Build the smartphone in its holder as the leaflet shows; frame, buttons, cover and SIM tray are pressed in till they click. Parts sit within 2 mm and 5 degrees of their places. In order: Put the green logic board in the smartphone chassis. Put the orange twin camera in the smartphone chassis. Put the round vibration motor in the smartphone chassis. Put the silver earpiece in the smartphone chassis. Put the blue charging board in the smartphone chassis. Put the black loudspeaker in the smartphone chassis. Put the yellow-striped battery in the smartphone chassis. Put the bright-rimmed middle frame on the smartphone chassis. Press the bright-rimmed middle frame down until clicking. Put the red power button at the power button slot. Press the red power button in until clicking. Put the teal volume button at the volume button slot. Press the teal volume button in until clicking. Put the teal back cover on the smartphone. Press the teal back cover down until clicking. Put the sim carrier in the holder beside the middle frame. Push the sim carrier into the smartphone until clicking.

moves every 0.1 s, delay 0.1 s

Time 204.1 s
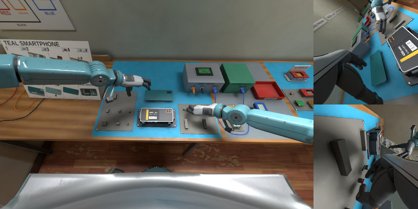C558 R551644334493572569400495495010t517529607i518564608m506544574e622571262 L478623345508597523406515468088t515505625i521402626m504402625e398545293 E500558

R501501499503502500500
R501500500503501500500
R500500500503501500500
R500501500503502500500
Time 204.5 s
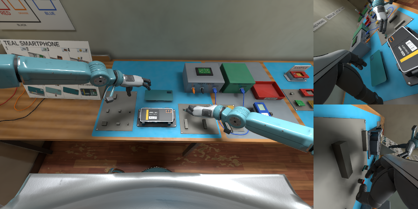C558 R551644333494570571400496496010t517529607i518564608m506544574e621576256 L478623345508597523406515468088t515505625i521402626m504402625e398545293 E500558

R500501500503502500500
hold
R500500499502501499500
R500500499503502500500
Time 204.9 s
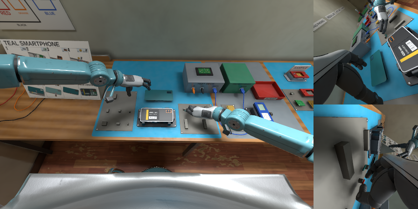C558 R551645333496567574400496498010t517529607i518564608m506544574e620579253 L478623345508597523406515468088t515505625i521402626m504402625e398545293 E500558

R500501499503502500500
R500500500503502500500
R500501500503502500500
R500501500503501500500
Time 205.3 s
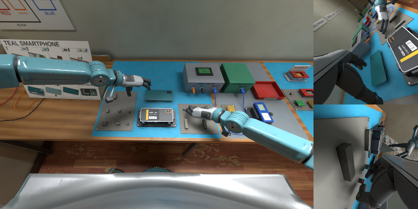C558 R551644333498564577400496501010t517529607i518564608m506544574e619583248 L478623345508597523406515468088t515505625i521402626m504402625e398545293 E500558

R500500500503501499500
R501500499503502499500
R500501499503502500500
R500501500503502500500
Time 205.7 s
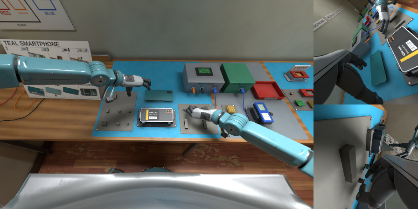C558 R552645333500560580400497503010t517529607i518564608m506544574e617587244 L478623345508597523406515468088t515505625i521402626m504402625e398545293 E500558

hold
R500500499501501500500
hold
hold
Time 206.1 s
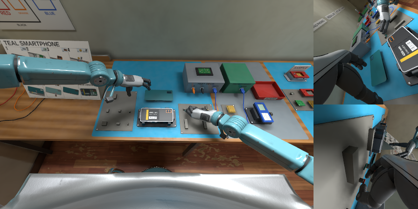C558 R552645333502558582400497505010t517529607i518564608m506544574e616589242 L478623345508597523406515468088t515505625i521402626m504402625e398545293 E500558

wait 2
Rt500503500i500497500
Rt500505500i500495500
Ri500495500
Ri501494500
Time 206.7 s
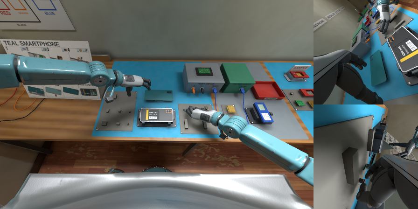C558 R552645333502558582400496505006t517532607i518562608m506544574e615589241 L478623345508597523406515468088t515505625i521402626m504402625e398545293 E500558

Rt500502500i501494500
Rt500498499i500499499
Rt501501497i501498497m500500498
Rt501502497i501498497m500500497
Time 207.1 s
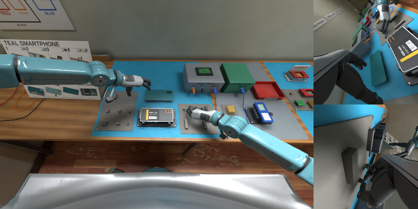C558 R551644333502558582400496505003t517533607i518558609m506544574e615589242 L478623345508597523406515468088t515505625i521402626m504402625e398545293 E500558

Rt501504498i501497498m500500497
Rt500503499i500496499m500500497
Rm500500497
Rm500500497
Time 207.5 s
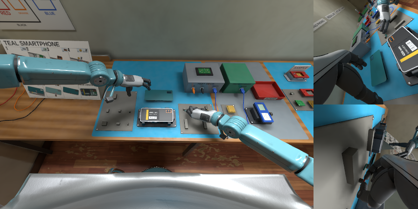C558 R552645333502558582400496505003t518533606i519559608m506544571e615589242 L478623345508597523406515468088t515505625i521402626m504402625e398545293 E500558

Rm500500497
hold
R500496500m500500497
R499491499
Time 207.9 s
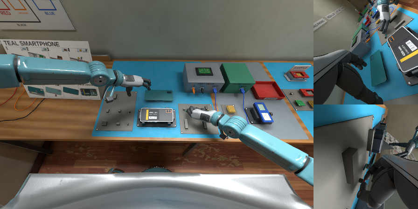C558 R552644333502558582400497505003t518533606i518558608m507544567e615589241 L478623345508597523406515468088t515505625i521402626m504402625e398545293 E500558

R497483498
R492477496501499500500
R480474491
R467473486501498500500
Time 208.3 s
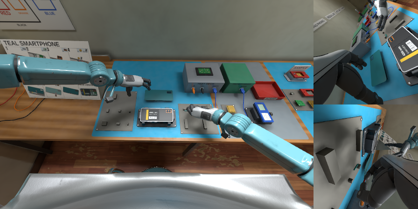C558 R549636332502557582400497504003t518533606i518558608m507544565e616589240 L478623345508597523406515468088t515505625i521402626m504402625e398545293 E500558

R458479482502498500500
R454487480502498500500
R452495479502498500500
R451500479502498500500
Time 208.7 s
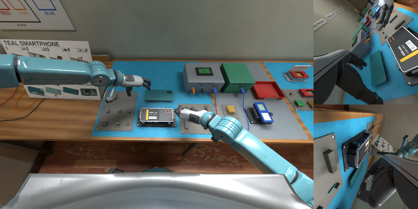C558 R531629324499555583400496501003t518533606i518558608m507544565e606598234 L478623345508597523406515468088t515505625i521402626m504402625e398545293 E500558

R451504479502498500500
R452509479502498500500
R454514479501498500500
R458518481501498500500
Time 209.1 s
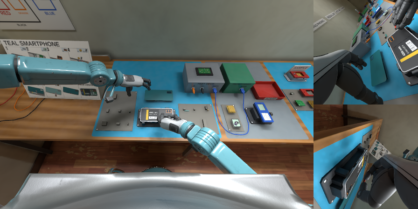C558 R510631315497553585400497499003t518533606i518558608m507544565e589608227 L478623345508597523406515468088t515505625i521402626m504402625e398545293 E500558

R470519487501498500500
R483518493
R493512496
R498506498
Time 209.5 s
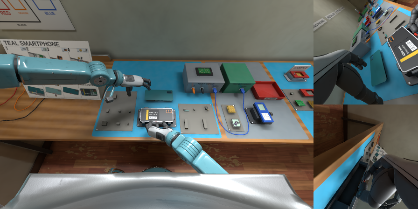C558 R499639310496552585400497497003t518533606i518558608m507544565e578611222 L478623345508597523406515468088t515505625i521402626m504402625e398545293 E500558

hold
R500501500
hold
hold
hold
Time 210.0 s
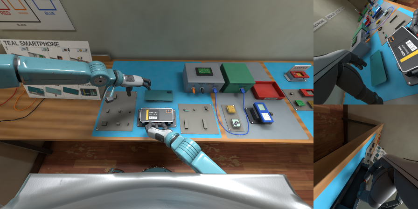C558 R499640310495552585400497497003t518533606i518558608m507544565e577611222 L478623345508597523406515468088t515505625i521402626m504402625e398545293 E500558

R500500501
hold
R500500501499501500500
hold
hold
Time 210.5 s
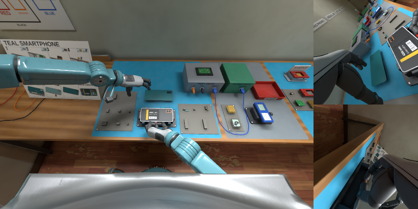C558 R499640310496553585400497497003t518533606i518558608m507544565e577611222 L478623345508597523406515468088t515505625i521402626m504402625e398545293 E500558

R500499500499500501500
hold
R500500501499501500500
R500500501499501500500
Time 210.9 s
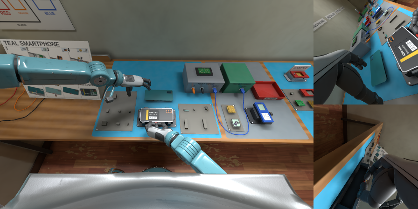C558 R499640310496554584400496498003t518533606i518558608m507544565e577611222 L478623345508597523406515468088t515505625i521402626m504402625e398545293 E500558

hold
R500500501499500500500
R500500502
hold
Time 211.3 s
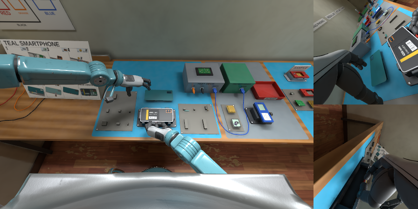C558 R499640310496555584400496498003t518533606i518558608m507544565e576611222 L478623345508597523406515468088t515505625i521402626m504402625e398545293 E500558

R500500501
hold
hold
hold
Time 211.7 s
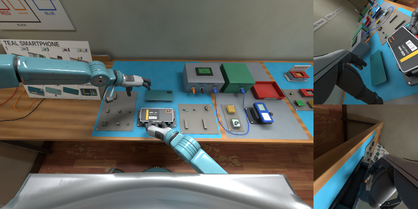C558 R499640311496555583400496498003t518533606i518558608m507544565e576611223 L478623345508597523406515468088t515505625i521402626m504402625e398545293 E500558

Rt500501500i501498499
Rt499500500i500499500
Rt500499500i500501500
Rt500498500i499502500
Rt500497500i499503500
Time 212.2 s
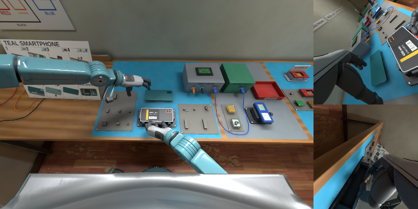C558 R499640311496555584400496498003t517533607i518558609m507544565e576611223 L478623345508597523406515468088t515505625i521402626m504402625e398545293 E500558

Rt500499500i499503500m500500504
Rt500501500m500500506
Ri500501499m500500506
Rm500500505
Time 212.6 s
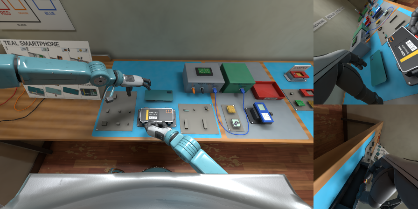C558 R499640311496555583400496498007t518531607i518562609m507543569e576611223 L478623345508597523406515468088t515505625i521402626m504402625e398545293 E500558

Rm500500502
Rm500500502
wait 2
R500497497 L503497496498496500500
R503494495499500500500t500497500i500503500 L506495493496491500500
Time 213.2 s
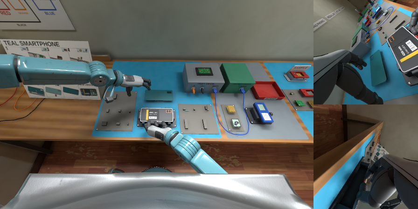C558 R499640311496555584400496498006t518532607i518562608m507543574e576611223 L478623345508597523406515468088t515505625i521402626m504402625e398545293 E500558

R514491502495500500500t499491500i499508500e511498505 L509496490495486500500
R526490513491500500500t499492501 L511497489495483499500
R538492522487500500500t499495500i499505500 L512499488494482499500
R546495526484500499500 L511500488494481498500
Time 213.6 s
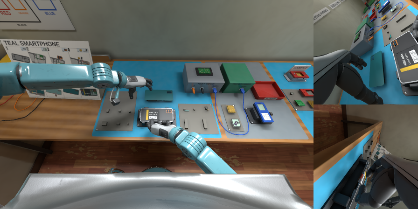C558 R504636312497560580400496499016t517525607i517569608m507543574e581610226 L481621341504598518414513451088t515505625i521402626m504402625e397552291 E500558

R549498528482499499500 L511501488494481497500
R549501528482499499500 L511502487494481497500
R549505528482500499500e531475535 L511502487495482497500e510514501
R546508526483500500500e521479528 L512503487495482497500
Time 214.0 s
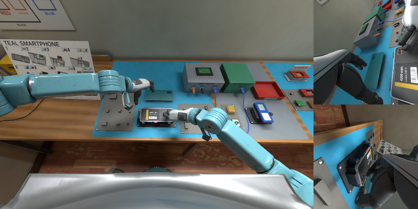C558 R525636323497578562400497499018t517524607i517570608m507543574e599602244 L486622335504599510431510428088t515505625i521402626m504402625e399560290 E500558

R535510520487500500500 L511504487495482496500
R522512513492500500500 L511505487495482496500
R510509506496500500500 L510505487495482495500
L510507487496482495500
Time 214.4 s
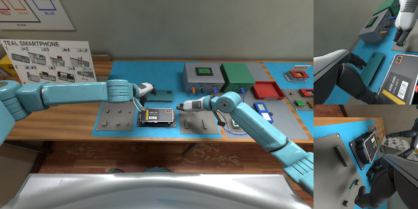C558 R540641331497588547400498499018t517524607i517570608m507543574e605595253 L491623329507600504453507412088t515505625i521402626m504402625e404567290 E500558

L510508487496482495500
L511510486496482495500
L511512486497482495500e516519496
L510516487498483495500
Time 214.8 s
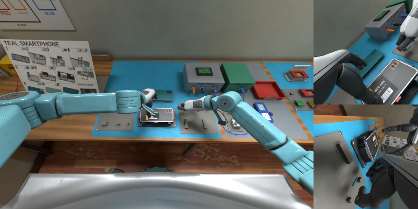C558 R541642331498589546400498499018t517524607i517570608m507543574e605595253 L496626324515599500479503402088t515505625i521402626m504402625e410576289 E500558

L507519491498487496500
L504521494499492497500
L502518497
L501514498
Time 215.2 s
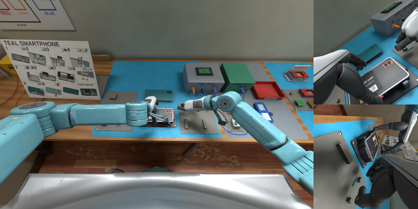C558 R541642331498589546400498499018t517524607i517570608m507543574e605595253 L499634320521598501499502400088t515505625i521402626m504402625e415583286 E500558

L500508500
L500505500
hold
hold
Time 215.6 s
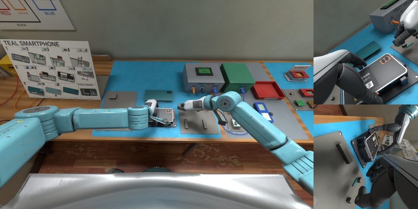C558 R541642331498589546400498499018t517524607i517570608m507543574e605595253 L499638319521598501499502400088t515505625i521402626m504402625e416585284 E500558

hold
Lt500496500i500504500m500505500
hold
Lm500505500
Lt500497499i500503499m500505500
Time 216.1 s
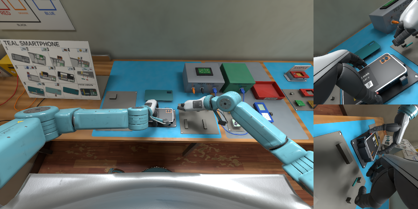C558 R541642331498589546400498499018t517524607i517570608m507543574e605595253 L499638319521598501499502400080t515501625i521406626m504406625e416585284 E500558

Lt500497500i500503500m500505500
Lt500501500i500504500m499500500
Lt500493501i500504501m500502500
Lt501473500i499515501m500508500
Lt503453493i499528498m501516498
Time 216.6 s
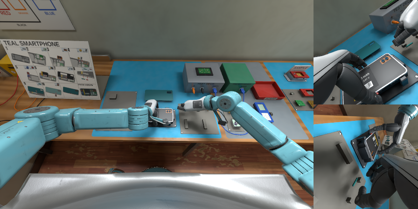C558 R541642331498589546400498499018t517524607i517570608m507543574e605595253 L499638319521598501499502400077t515501625i521408626m504408625e416585284 E500558

Lt504440484i499539493m500522496
Li499540493
Lm500523496
Lt502469497i500521499m501512499
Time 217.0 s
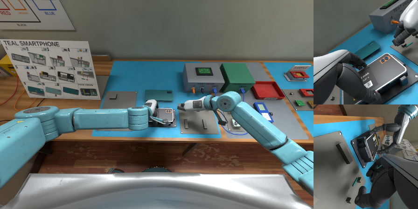C558 R541642331498589546400498499018t517524607i517570608m507543574e605595253 L499638319521598502499502400071t515496625i521409626m504409625e416585284 E500558

Lt501500500i501500500m501500500
Lt500501500i500499500m500499500
Lt500501500i500498500m500498500
Lt500501500i500498500m500498500
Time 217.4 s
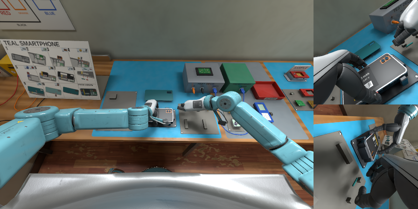C558 R541642331498589546400498499018t517524607i517570608m507543574e605595253 L499638319521598502499502400076t516499625i521408626m504408625e416585284 E500558

Lt500501500i500498500m500497500
Lt500504500i500495500m500495500
Lt500504500i500496500
hold
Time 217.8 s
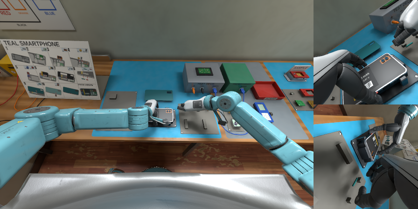C558 R541642331498589546400498499018t517524607i517570608m507543574e605595253 L499638319521598501499502400084t515502625i521403626m504403625e416585284 E500558

hold
Lt500501500
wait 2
R500501499502500500500 L499490501
R500502499504500500500 L498480502500502501500e497489508
R501502499505500500500 L496476506501507503500e492482511
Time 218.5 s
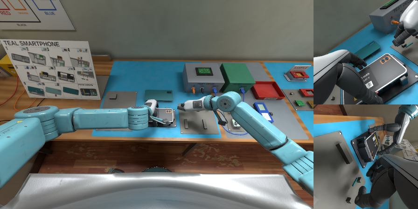C558 R541642331498589546400498499018t517524607i517570608m507543574e605595253 L499637319521598501499502400088t515505625i521402626m504402625e416585284 E500558

R500502499506500500500 L493478509502512504500e488478511
R500502499506500500500 L491482512502516505500
R500503498505500500500 L490486512502517505500
R500503499505500500500 L490490513503517505500
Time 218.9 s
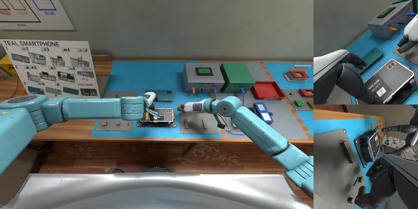C558 R541643331498584553400498499018t517524607i517570608m507543574e606596250 L496628323516599501483504402088t515505625i521402626m504402625e411576289 E500558

R500503499506500500500 L491492513504517505500
R500502499506500500500 L490493513504517505500
R500502498506500500500 L490494512504517504500
R500503499506500500500 L490495512504517504500
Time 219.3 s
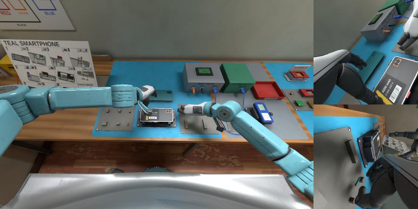C558 R541643331498580560400498499018t517524607i517570608m507543574e606596247 L492624328508600503459506409088t515505625i521402626m504402625e405569290 E500558

R500503499505500500500 L490497512505517504500
R500503499505500500500 L490497512505518504500
R500502499506500500500 L489497512505517503500e491481501
R500502498506500500500 L489498512505517503500
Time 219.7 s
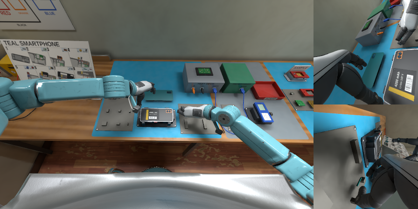C558 R541644331497575566400498499018t517524607i517570608m507543574e606597244 L487622334504600508436509424088t515505625i521402626m504402625e401562290 E500558

R500503498505500500500 L489499512505517502500
R500503499505500500500 L490500511505517502500
R500503500505500500500 L489500512506517502500
R500503500504500500500 L490501511506517501500
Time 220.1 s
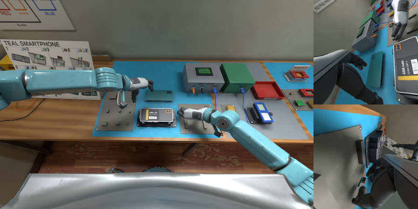C558 R541646330497569572400498499018t517524607i517570608m507543574e606597241 L483622339503599515419512443088t515505625i521402626m504402625e398555291 E500558

R501504500503500500500 L490502511505516501500
R500505501 L492503509504513501500
R500504502 L495503507503509500500
R500502501 L497503503502505500500
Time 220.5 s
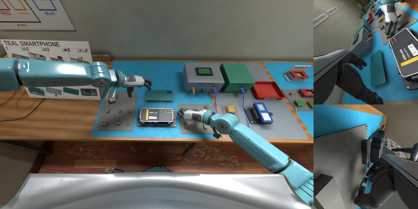C558 R541647331497566575400498498018t517524607i517570608m507543574e606598240 L479622343506598521409514461088t515505625i521402626m504402625e398547293 E500558

R500501501 L498502502
R500501500t501500500
R500501500 L500500500
hold
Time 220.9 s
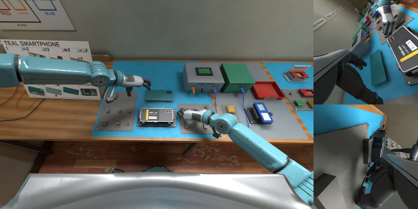C558 R541647331497566575400498499018t516524606i517570608m507543574e606598241 L478623345507597523406515468088t515505625i521402626m504402625e399545294 E500558

R500501500
Rt501502500i500497500
Rt502505500i501495500
Ri501495500
Rt501503500i500495500
